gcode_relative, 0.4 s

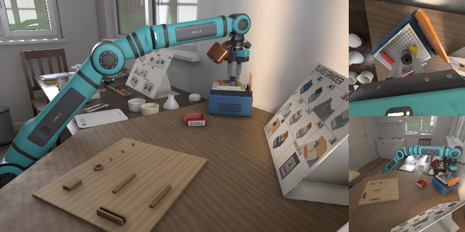R 894 454 163, 0 0 -100, 91 -41 0, 26. Base. Camera 884 -707 414, -21 91 -36, 98 22 0

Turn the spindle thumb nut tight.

G91 G1 X0.8 Y-0.6 Z-0.1 A0.0 B0.0 C-11.9 S0.1
